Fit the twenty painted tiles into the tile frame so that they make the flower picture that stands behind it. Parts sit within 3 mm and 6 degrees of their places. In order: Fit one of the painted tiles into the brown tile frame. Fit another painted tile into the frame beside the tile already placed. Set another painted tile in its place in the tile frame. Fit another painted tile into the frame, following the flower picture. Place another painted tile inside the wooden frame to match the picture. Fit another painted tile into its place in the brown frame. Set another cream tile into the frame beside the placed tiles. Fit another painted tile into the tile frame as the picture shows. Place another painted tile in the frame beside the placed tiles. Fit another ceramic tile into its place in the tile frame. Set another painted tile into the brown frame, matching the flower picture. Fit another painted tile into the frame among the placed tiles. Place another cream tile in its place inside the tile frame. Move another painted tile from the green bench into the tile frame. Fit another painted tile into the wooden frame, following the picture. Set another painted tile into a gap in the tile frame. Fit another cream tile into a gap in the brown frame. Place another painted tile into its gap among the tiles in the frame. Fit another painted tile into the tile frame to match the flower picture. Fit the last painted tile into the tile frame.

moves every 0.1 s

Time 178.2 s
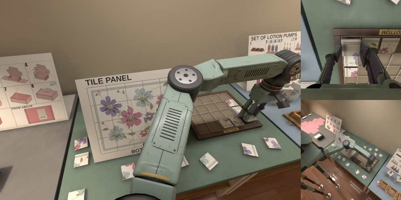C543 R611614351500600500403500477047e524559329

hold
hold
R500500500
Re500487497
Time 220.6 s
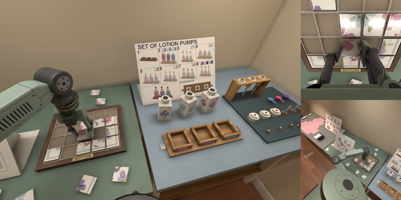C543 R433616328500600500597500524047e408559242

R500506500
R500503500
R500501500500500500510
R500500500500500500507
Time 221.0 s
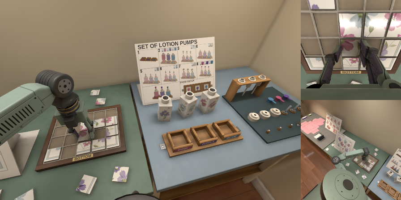C543 R433617328500600500597500524049e407560242

hold
hold
R498497498500499500507
R495491495
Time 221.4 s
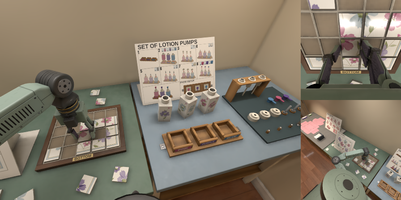C543 R433617328500600500597500524055e408560242

R488485486
R480482474500499500500
R472483463500498500500
R467485455500498500500
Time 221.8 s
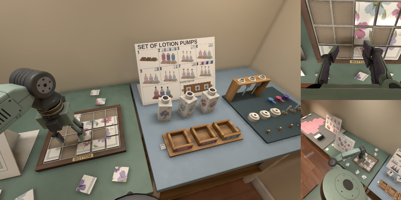C543 R425610318500600500596500526062e409558229

R466488453500498500500
R464491452499497500500
R462495454499497500500e514509458
R459498455e517502461
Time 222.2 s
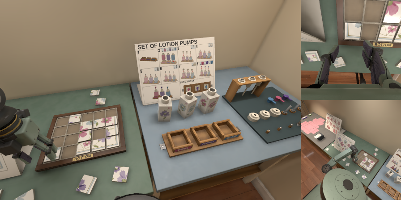C543 R409606298500600500595500530062e415560208

R457501458500498500500e519491467
R454503461499497500500
R453507465499497500500
R455511470500497500500
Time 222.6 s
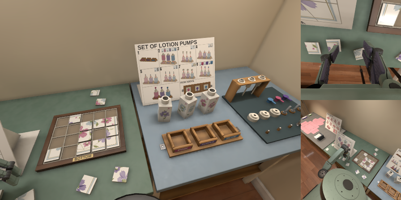C543 R390608281501600500594499533062e421560197

R466514478
R480515487
R491513494
R497506499
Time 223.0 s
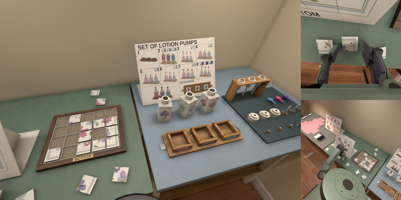C543 R380613274501600501594499535062e422564195

hold
hold
hold
hold
R500507500
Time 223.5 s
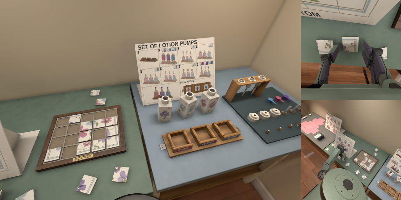C543 R380614274500600500594499535062e422564195

R500514499
R500516499500499500500
R500513500
R500509500
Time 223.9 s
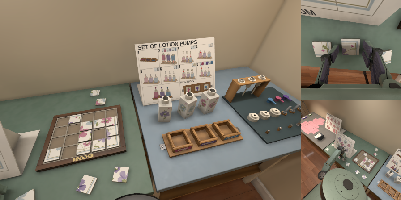C543 R380619274500600500594500535062e422566194

R500505500500500500482
hold
hold
R500500500
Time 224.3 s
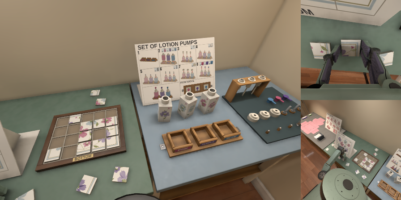C543 R380621274500600500594500535050e422567194

hold
hold
R500499500
R502493502500499500500
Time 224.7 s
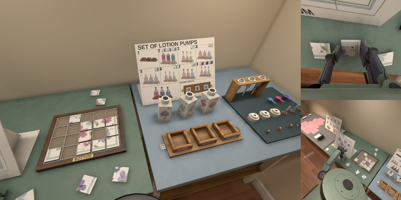C543 R380620274500600500593500536047e422567194

R507486504500497500500
R519481511500492500500
R531479518500486500500
R540480525499482500500
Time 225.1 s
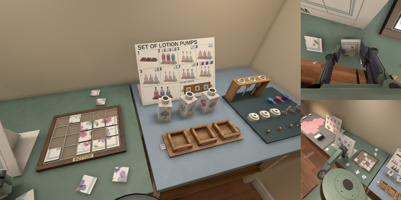C543 R389612279500600500587500549047e422562195

R544484529499479500500
R543488535500478499500
R539491538501477499500
R534493544501476499500
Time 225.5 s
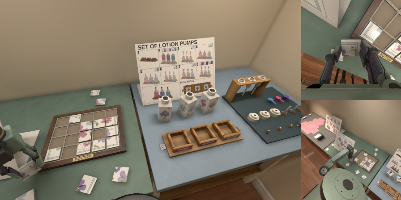C543 R407607295500600500566500575047e419554203

R527495548500475500500
R517498552500475500500
R507500554500475500500
R498502556501475500500e489496554
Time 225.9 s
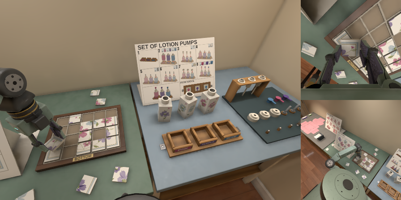C543 R413607317500600499535501594047e414546224

R491503555501475500500e487513552
R484506553501475500500e489517551
R479509550501476500500
R477510543501476501500
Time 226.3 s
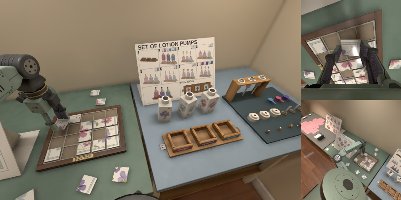C543 R407609339501600500499500600047e410551247

R478511536501477501500
R483512523500483501500
R489512511500489501500
R494507504501494501500
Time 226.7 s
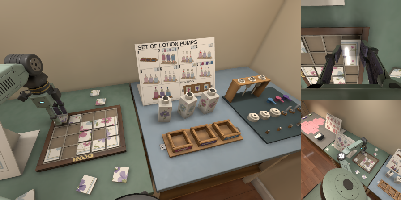C543 R401614348500600500476500597047e410553258

hold
hold
hold
R499504499
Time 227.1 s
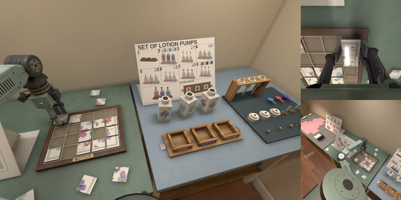C543 R401614348500600500476500597047e410553258

R499508499
R500509500
R500507500
R500504500
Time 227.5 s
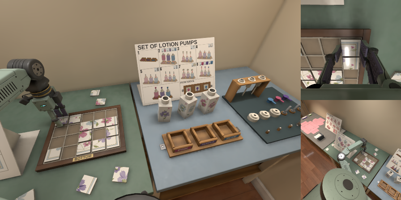C543 R400618348500600500476500597047e410555258

R500502500500500500510
R500501500500500500507
hold
hold
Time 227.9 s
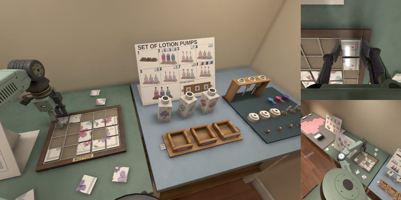C543 R400618348500600500476500597055e410555258

R500499500500500500507
R503494503
R507488508500501500500
R517485517500503500500
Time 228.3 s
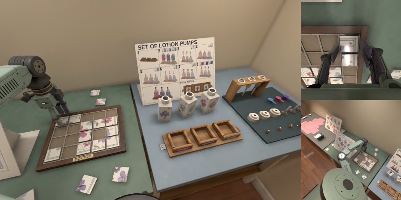C543 R403615350500600500477500597062e410554259

R526486527500504500500
R533490534500504500500
R538493539500505500500
R539497540500506500500
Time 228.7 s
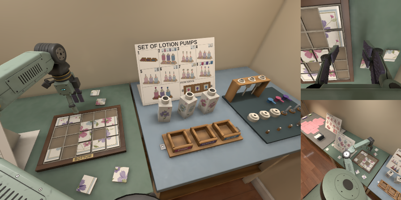C543 R417611365500600500484500599062e414552273

R538500539500506500500
R536503538500505500500
R531505533500504500500
R523507523501503500500
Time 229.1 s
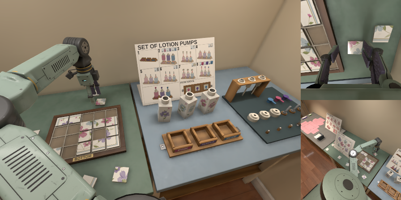C543 R432612380500600499491501600062e422553290

R513508513501502500500
R506505506
hold
R500500500
hold
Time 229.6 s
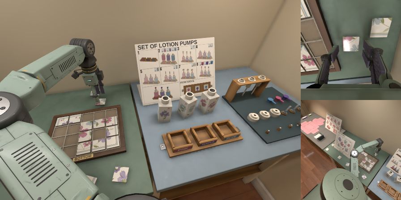C543 R434614383500600500493500600062e424554293

R500501500
R500507500500501500500
R500513500
R500515500
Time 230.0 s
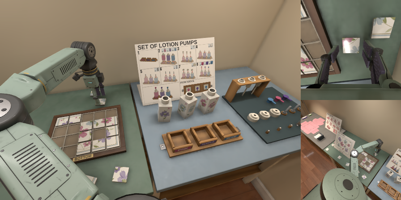C543 R434617383500600500493500600062e423556293

R500513500
R500509500
R500505500500501500482
R500502500
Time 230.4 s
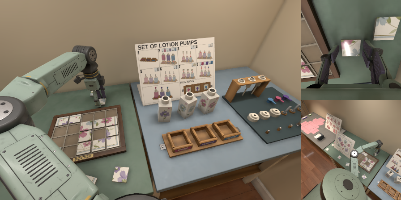C543 R434621383500600500494500600060e423558293

hold
hold
hold
hold
R500499500
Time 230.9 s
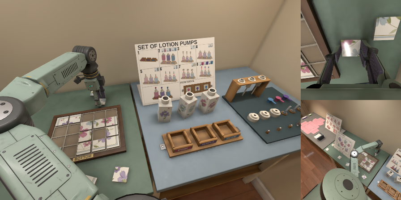C543 R434621383500600500494500600047e423558293

R500493498500503500496
R499487495500508500500
R497484488500518500500
R495485481500527500500
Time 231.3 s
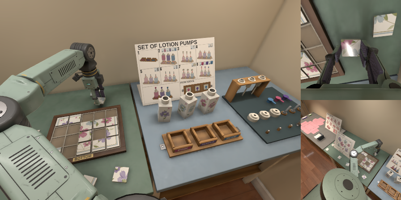C543 R434617380500600500507500600047e422556291

R493487476500534500500
R493490474500538500500
R494493474499538500500e488504477
R494494474499539500500
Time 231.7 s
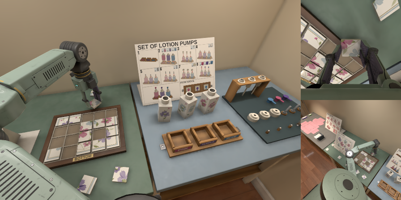C543 R431612370500600500558500582047e416555280

R493496474500539500500
R493497473500540500500
R494497473499539499500
R494498474499539499500
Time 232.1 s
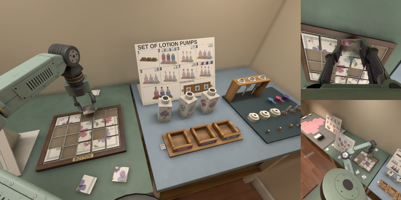C543 R428610358500600500593500536047e412556269

R494499474500539500500
R493500474500539500500
R493500474499539500500
R494500474499539500500
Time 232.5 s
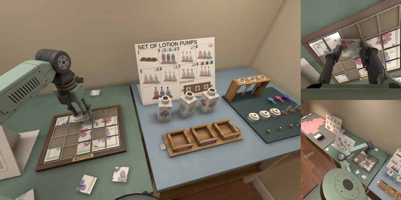C543 R425610347500600500598500479047e409559259

R494501473500540500500
R493502473500540500500
R493503474499539499500
R494503474499539500500
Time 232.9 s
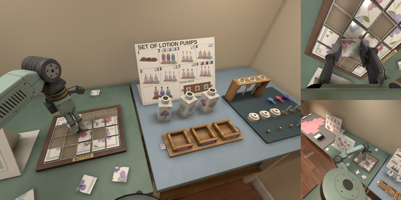C543 R422611335500600500570500428047e407563247

R495504476500536500500
R495505479500532500500e500504478
R496507485499523500500e502494484
R497507490499516500500e502493489
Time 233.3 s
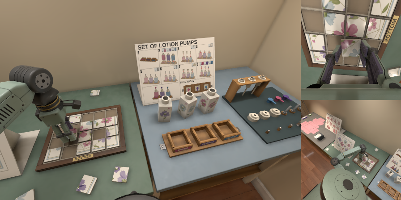C543 R420613327500600500531500405047e407564238

R499504495500508500500
hold
R500500500
hold
R500500500
R501503500
